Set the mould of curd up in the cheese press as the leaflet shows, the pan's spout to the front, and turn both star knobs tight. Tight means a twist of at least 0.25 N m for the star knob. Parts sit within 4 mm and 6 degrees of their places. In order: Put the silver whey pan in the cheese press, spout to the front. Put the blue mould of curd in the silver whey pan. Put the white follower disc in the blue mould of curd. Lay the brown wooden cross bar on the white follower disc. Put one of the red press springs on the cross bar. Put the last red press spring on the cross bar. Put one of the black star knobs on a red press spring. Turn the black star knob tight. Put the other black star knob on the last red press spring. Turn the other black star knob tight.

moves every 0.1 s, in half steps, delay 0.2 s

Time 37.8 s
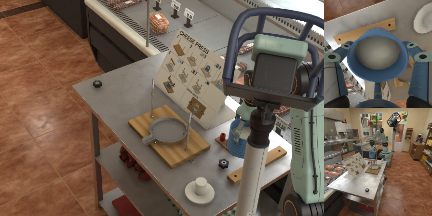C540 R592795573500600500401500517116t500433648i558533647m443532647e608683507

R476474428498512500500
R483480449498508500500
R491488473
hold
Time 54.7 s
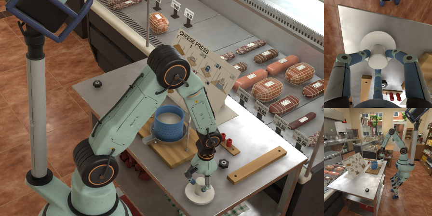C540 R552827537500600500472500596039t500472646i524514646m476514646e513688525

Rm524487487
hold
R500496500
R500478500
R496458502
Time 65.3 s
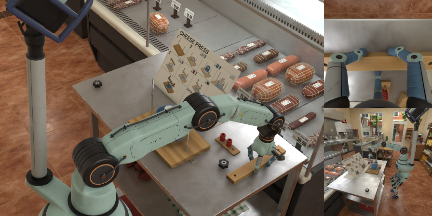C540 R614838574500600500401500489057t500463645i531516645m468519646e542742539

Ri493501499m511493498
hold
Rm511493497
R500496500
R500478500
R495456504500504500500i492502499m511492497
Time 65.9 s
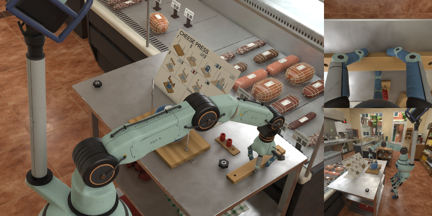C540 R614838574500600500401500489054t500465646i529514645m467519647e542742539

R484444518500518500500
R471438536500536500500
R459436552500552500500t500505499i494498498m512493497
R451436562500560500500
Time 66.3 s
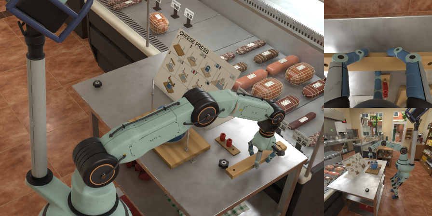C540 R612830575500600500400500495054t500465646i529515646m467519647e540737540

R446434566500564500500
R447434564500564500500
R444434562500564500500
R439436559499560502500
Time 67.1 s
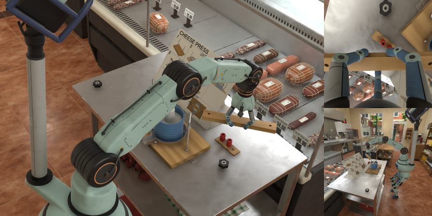C540 R589803601500600500433500574053t500466646i529514645m467519647e524716549

R419438533499542502500
R419442530500540500500
R415446528500536500500
R414452523501532503500
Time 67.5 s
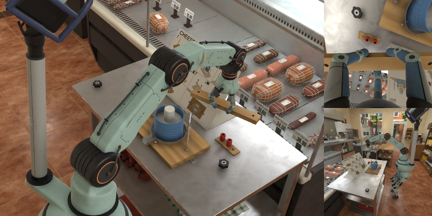C540 R572789609500600500461500592053t500466646i528514645m467519647e513705550

R409460515501526503500
R407470507500518500500
R402480499500512500500
R399488493499506502500
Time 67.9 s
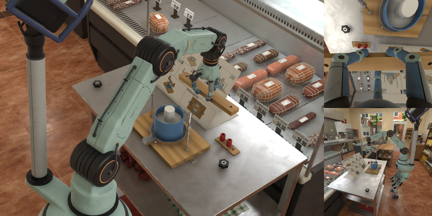C540 R553779614500600501485499599053t500466646i528514645m467519647e501694548

R400494488499502502500
R405496487
R425498490i492502499
R447498491
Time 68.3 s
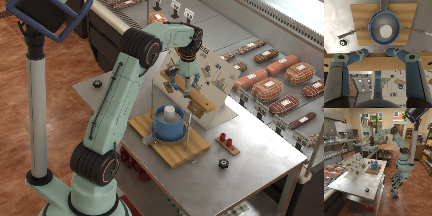C540 R534777614500600501491499600053t500466646i528514645m467519647e490685543

R473498495
hold
hold
R502500501
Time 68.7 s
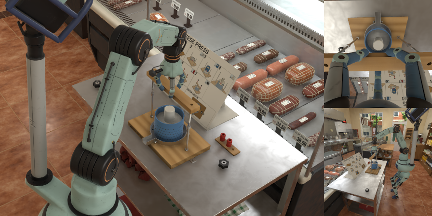C540 R519776612500600501491499600053t500467646i528515646m466519647e484681540

hold
hold
R498502499
R498504499503500499500
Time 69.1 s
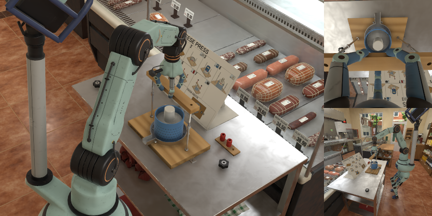C540 R519776612500600500491499600053t500467646i528515646m466519647e484681540

R498506499503498499500
R498508496503498499500
R498510496
R498508499
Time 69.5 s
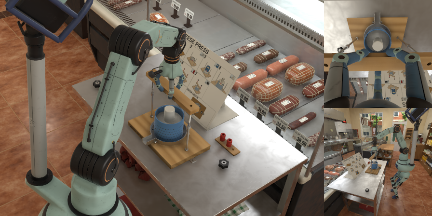C540 R519778612500600502490498599053t500467646i528515646m466519647e484681539

R500508500
R500508500
R500510500
R500510500
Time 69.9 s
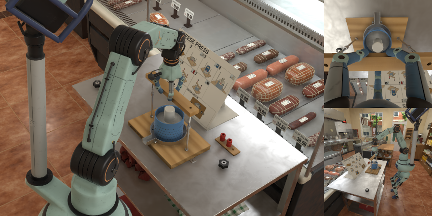C540 R519780612500600502490498599053t500467646i528515646m466519647e484681539

R500506500i495498498
R500502500
hold
hold
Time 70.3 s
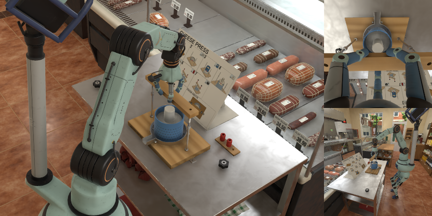C540 R519782612500600502490498599053t500467646i528514646m467519647e484681540

R500500500501500498500
R500502500i494501499
R500506500501502498500
R500508500
R498508499
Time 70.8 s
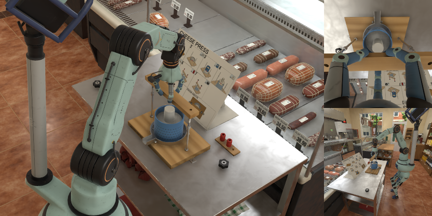C540 R519782612501600503490497599052t500467646i528513645m467519647e484681540

R498510499
R500510500
R500510500
R500510500
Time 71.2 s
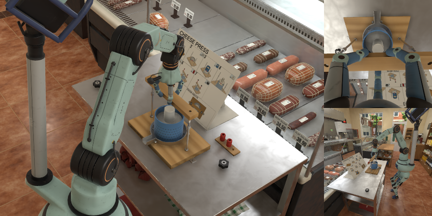C540 R519784612501600503491497600052t500467646i528513645m467519647e484682541

R500510500i493502499m511492497
R500508500
R500508500
R500510500
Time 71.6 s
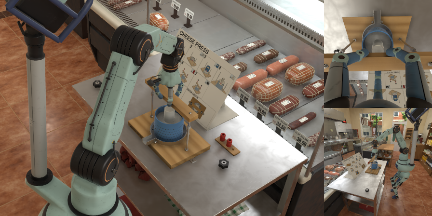C540 R519787612501600503491497600053t500467646i528514646m467519647e485682542

R500510500
R500510500
R500510500
R500510500
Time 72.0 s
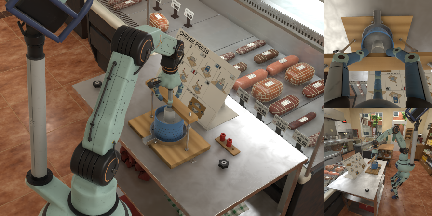C540 R519789612501600503491497600053t500467646i528514646m466519647e485683542

R498508499
R498510499
R500510500
R500510500i493503498m512492496
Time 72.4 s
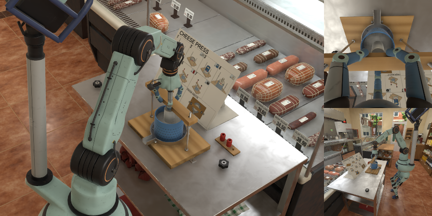C540 R519791612501600503491497600052t500467646i528514646m466519647e486684543

R500510500t500504499
R500510500
R500510500
R500510500
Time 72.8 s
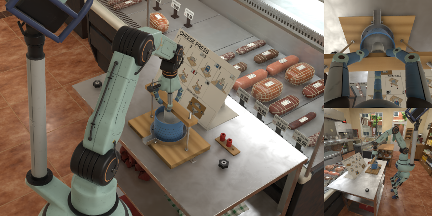C540 R519794612501600503491497600052t500467646i527514645m466519647e486684544

R500510500
R500498500i494503499
hold
hold
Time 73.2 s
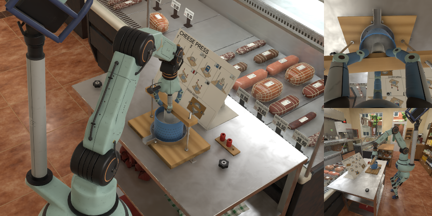C540 R519796612501600503491497600052t500468645i527514645m466519646e487685545

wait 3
R500500500
hold
R500500500502500501500
R500502500503500502500
R500502500503500502500
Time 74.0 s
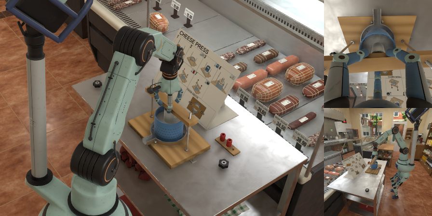C540 R519795612501600503491497600052t500468645i527514645m466519647e487685545

R500502500503500502500
R500502500503500502500
R498500499503500502500
R498500499503500502500
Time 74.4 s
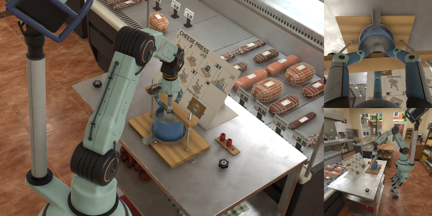C540 R519796612500600506490494599052t500468645i527514645m466519647e487685544

R500500500503500502500
R500502500503500502500
R500504500
R500506500i494504499m513494497
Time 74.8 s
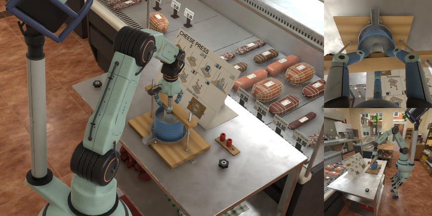C540 R518796612498600508490492599052t500468645i527514645m466519647e487684544

R500508500
R500508500
R500506500
hold
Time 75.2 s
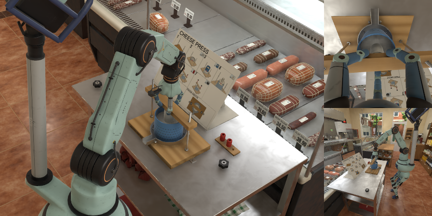C540 R519798612498600508490491599052t500468645i527514645m466519647e488685544

hold
R500502500t500501499i496502499m509495498
Rt500501500i499500500m502499500
Rt500498500i501501500m499501500
R500502500t500496500i503502500m497502500
Rt500492501i508505501m495503500
Rt500481501i518512501m487508500
Rt500485501i514510501m491505500
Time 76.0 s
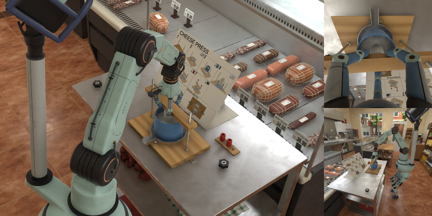C540 R518798612498600509490491599054t500467645i528514645m464520647e488685544

Ri509506500m496502499
Rt500498500i503502500
hold
Rm501500500
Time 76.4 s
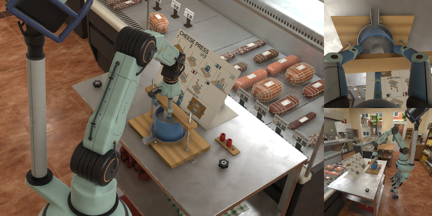C540 R519798612498600509490491599086t500449647i543525646m454526647e488685544

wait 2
R500480500t500498500i502501500m498501500
R500458500
R504444500500502500500t500498500
R516446500500508500500t500506500i494497500m506497500
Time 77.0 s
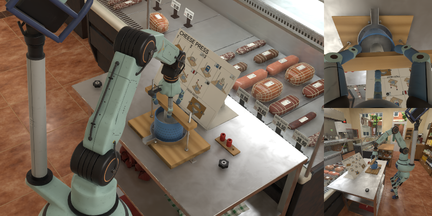C540 R519795612498600509490491599087t500448647i545526647m455526646e487684544

R545466499496522500500t500512500i489494500m511494500
R574486501493536500500t500512500
R592498502493540500500t500512500i490494500m510494500
R598500501493538500500t500512500i490494500m510494500
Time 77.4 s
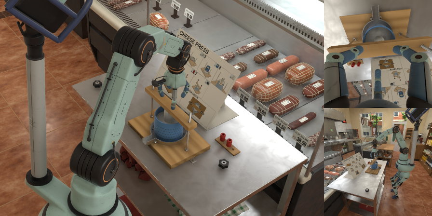C540 R525786611499600507502493600073t500456647i539522647m461522646e487682540

R599502499494532499500t500512500i490494500m510494500
R596504500494528499500t500510500i490494500m510494500
R593514500497522498500t500505500i496497500m504498500
R584528500497516498500t500503500i496497500m504498500
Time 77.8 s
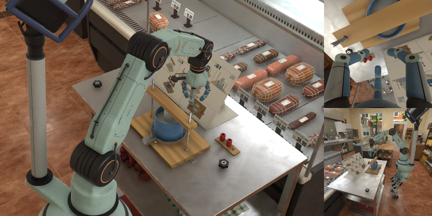C540 R546786611499600502528498596046t500470647i527516647m472516646e497690545

R573546500498512499500t500503499i497498499m503499499
R561562499499508497500t500506498i493496497m507496498
R552576499t500502500i498499500m501499500
R548584498t500503499i495498499m504497499
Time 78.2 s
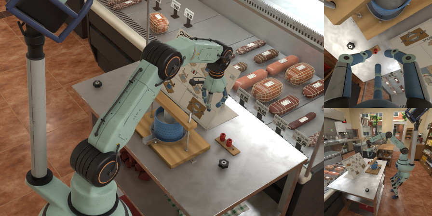C540 R564794610499600500540500592035t500475646i522512646m478513646e508701550

R545584499t500497501i502502501m498501501
R542576500
R533560499i503502501
R523544500
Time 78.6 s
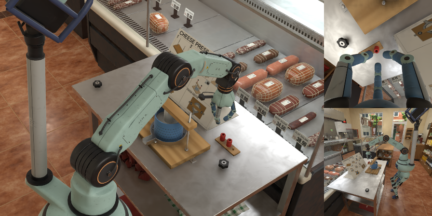C540 R574811610500600499540501592029t500477646i519511646m480511646e516713554

R512522500
R503506499500500500500
hold
hold
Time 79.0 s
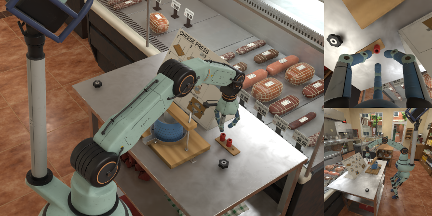C540 R579819610500600500540500592033t500475646i521513646m478512646e521721556

R503516499
R505534496
R502544497
R501546498
R500542500
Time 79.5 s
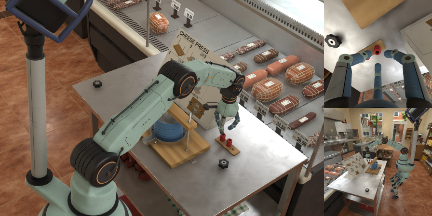C540 R579823610500600499540500592033t500475646i521513646m478512646e522723556

R500534500
R500518500
hold
hold
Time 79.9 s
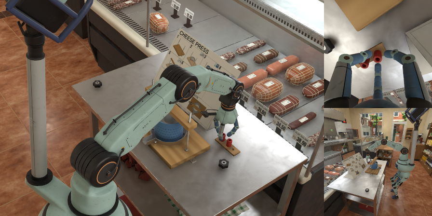C540 R579832609500600499540501592033t500475646i521513646m478512646e523728558

R500500500
Rt500504500i496498500m503498500
hold
Rt500505500i496497500m504498500
Rt500504500i496497500m504498500
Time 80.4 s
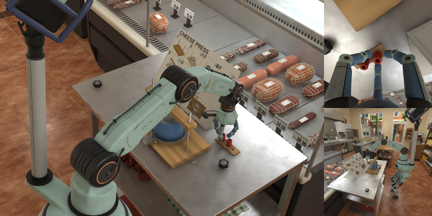C540 R579832609500600499540500592032t500476646i521512646m479512646e523729558

Rt500504500i496497500
Rt500504500i496498500m504498500
Rt500505500i496498500m504498500
Rt500501500i499499500m501499500
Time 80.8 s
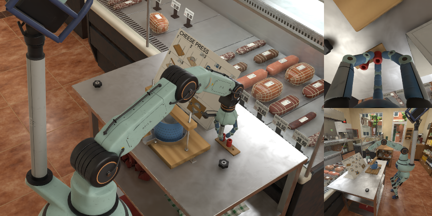C540 R579832609500600499540500592021t500482646i516509646m483510646e523729558

Rt500505497i493496496m507496496
Rt500510494i487492492m513492492
Rt500513493i484491490m516491490
Rm515491491
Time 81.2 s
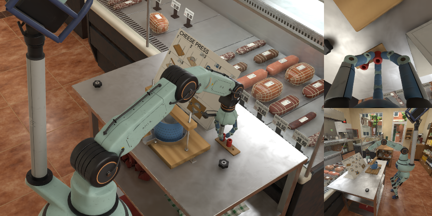C540 R579832609500600499540500592018t500483647i514508646m485509646e523729558

Rm514491492
hold
hold
R500478500
R500454500
